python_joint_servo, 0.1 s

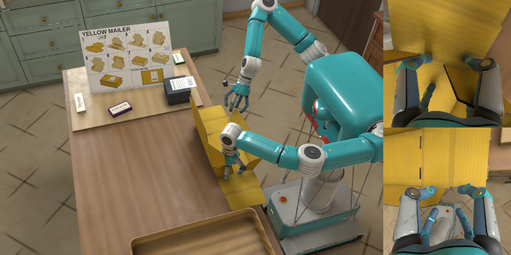R joints 130 72 -125 128 -95 38 38, 455 -205 47, 40 23 -88, -63 -63 -45, 55, tips 0 -34 123, 35 0 123, 0 34 123, -34 0 123. L joints 96 27 -75 54 -86 91 107, 590 97 15, 0 0 -100, 50 87 0, 75, tips 0 44 123, 44 0 123, 0 -44 123, -44 0 123. Torso joints 323. Base. Camera 986 1001 1329, -18 -65 -73, -96 28 -2
right.servo_j([2.264, 1.253, -2.181, 2.235, -1.652, 0.659, 0.659])
right.gripper.move(0.055)
right.move_thumb(0.000, -0.034, 0.123)
right.move_index(0.035, 0.000, 0.123)
right.move_middle(0.000, 0.034, 0.123)
right.move_ring(-0.034, 0.000, 0.123)
left.servo_j([1.680, 0.463, -1.303, 0.938, -1.501, 1.595, 1.861])
left.gripper.move(0.075)
left.move_thumb(0.000, 0.044, 0.123)
left.move_index(0.044, 0.000, 0.123)
left.move_middle(0.000, -0.044, 0.123)
left.move_ring(-0.044, 0.000, 0.123)
torso.move(0.323)
base.move(0.000, 0.000, 0.000)

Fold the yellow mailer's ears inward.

right.servo_j([2.220, 1.186, -2.116, 2.041, -1.308, 0.726, 0.347])
right.move_thumb(0.000, -0.035, 0.123)
right.move_index(0.034, 0.000, 0.123)
right.move_middle(0.000, 0.035, 0.123)
left.servo_j([1.665, 0.458, -1.312, 0.941, -1.510, 1.580, 1.864])
left.gripper.move(0.079)
left.move_index(0.047, 0.000, 0.124)
left.move_middle(0.000, -0.048, 0.123)
left.move_ring(-0.048, 0.000, 0.123)
